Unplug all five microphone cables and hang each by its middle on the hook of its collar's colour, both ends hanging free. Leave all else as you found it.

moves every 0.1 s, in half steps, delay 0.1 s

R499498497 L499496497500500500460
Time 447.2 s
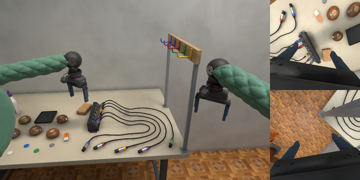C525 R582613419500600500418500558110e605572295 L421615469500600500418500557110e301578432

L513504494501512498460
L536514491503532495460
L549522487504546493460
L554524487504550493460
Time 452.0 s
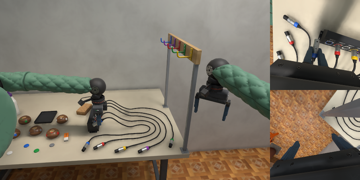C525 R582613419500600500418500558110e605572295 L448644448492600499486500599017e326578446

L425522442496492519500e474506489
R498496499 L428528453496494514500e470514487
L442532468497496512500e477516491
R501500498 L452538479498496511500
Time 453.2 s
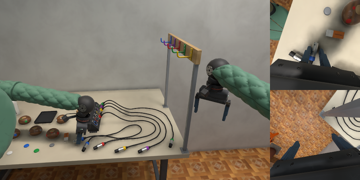C525 R582613419500600500418500558110e605573295 L423658432472596493477500597028e314584441

hold
L508470498
L519442499500502500500
L536434505498508499500
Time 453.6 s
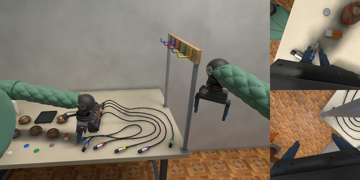C525 R582613419500600500418500558110e605573295 L424654433472596494478500597028e315583441

L555442513499516497500
L575464526497528494500e574474532
L592486533496538491500e588480535
R499496497 L599496537497542489500e591492535
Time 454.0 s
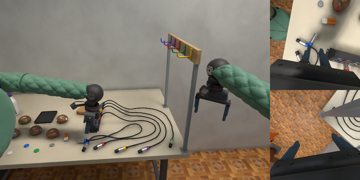C525 R582613419500600500418500558110e605573295 L436645436474596496490502599028e325578446

L602498536497542489500e590498532
L601498538496542486500e586502527
L603498537496544486500e590504525
L602498536498546487500e589506522
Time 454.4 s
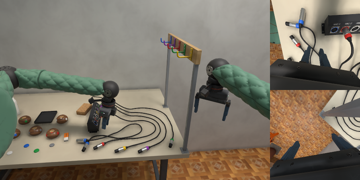C525 R582613419500600500418500558110e605572295 L460645446482598500526505596028e343576452

L600498535498544487500e584510519
L599498537496544486500e583514516
L601500538496544486500e587514514
L599498537498542487500e586514511
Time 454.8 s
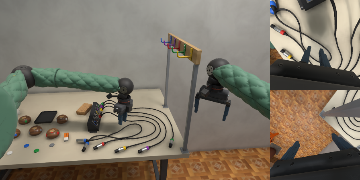C525 R582613419500600500418500558110e605572295 L483645454491600501557504582028e360576456

L595496535497540489500e583518509
L581498529499534490500e570520506
L560500521500526493500e558518504
L532496512500514496500
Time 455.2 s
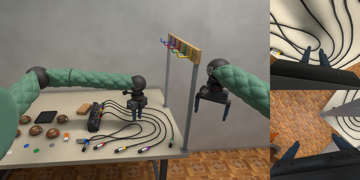C525 R582613419500600500418500558110e605572295 L502645461498600500578501563028e375578457

hold
L497498501501500498500
hold
L498502499500498500500
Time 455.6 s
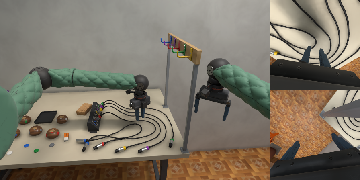C525 R582613418500600500418500558110e605572295 L505645462500600500580500560028e379579457

L499518502500484500500
L499534506500470500500
L499540506501470498500
L500536504501478498500
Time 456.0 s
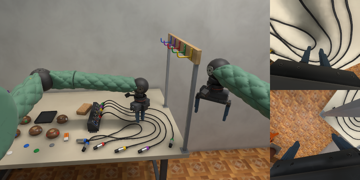C525 R582613419500600500418500558110e605572295 L505650463499600500571500571028e379581458

L499532502500488500500e515520502
L498522499e518514501
L498510499e513512501
hold
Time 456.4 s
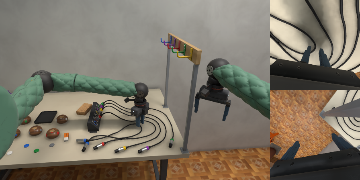C525 R582613419500600500418500558110e605572295 L505657464500600500565500576028e380584458

hold
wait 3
L499500497
L499504497
L498506499
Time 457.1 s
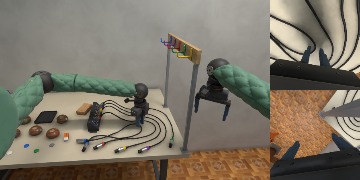C525 R582613419500600500418500558110e605572295 L505658464500600500565500576028e380584458

L498506499
L498506499
L498508499
L498508499
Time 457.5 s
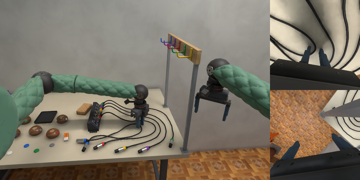C525 R582613419500600500418500558110e605572295 L505660464500600500565500576028e380585458

L498508499
L498508499
L498498499
hold
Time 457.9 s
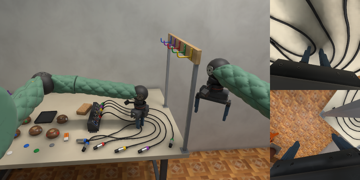C525 R582613418500600500418500558110e605572295 L505660464500600500565500576028e380586458

hold
hold
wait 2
L499498497500500500472
hold
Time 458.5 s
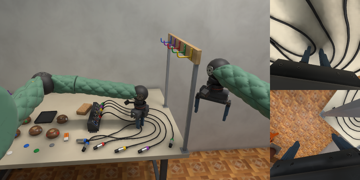C525 R582613419500600500418500558110e605572295 L505660464500600500565500576028e380586458

hold
hold
hold
hold
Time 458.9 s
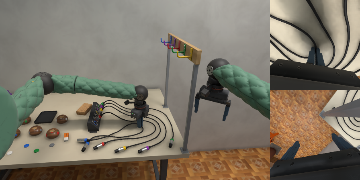C525 R582613419500600500418500558110e605572295 L505660464500600500565500576005e380586458

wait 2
L498478499
L498458499501500498500
L497444498503502495500
L495440497505504491500
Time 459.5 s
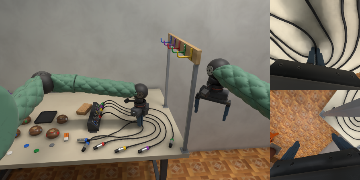C525 R582613419500600500418500558110e605572295 L505656464500600500565499576005e379585458

L493436496508508486500e480482498
L491434495510510483500e470478496
L491416495511510481500
L491398495511510481500
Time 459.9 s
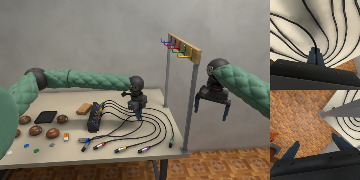C525 R582613419500600500418500558110e605572295 L504643463510599506568489572005e371579457

L490384494514512476500e454472492
L486380492516514472500
L484376491518518469500
L484378491520518465500e438492487
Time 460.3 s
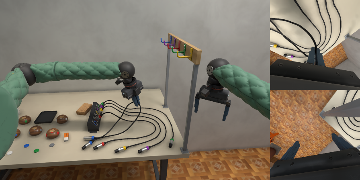C525 R582613419500600500418500558110e605572295 L501619462528595515571469563005e359573455

L486382492521518464500e439492485
L485384489520518465500e444498486
L487386490519518467500e450502487
L490382494520518465500e454504487
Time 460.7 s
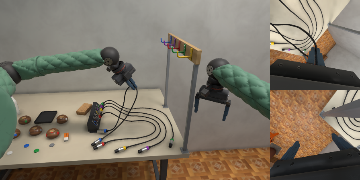C525 R582613419500600500418500558110e605572295 L498594460554581523567442547005e344570451

L496386500519518467500e464506490
L501392510518516469500e480508495
L511406520516514472500e496508500
L516418528514512476500e507508504
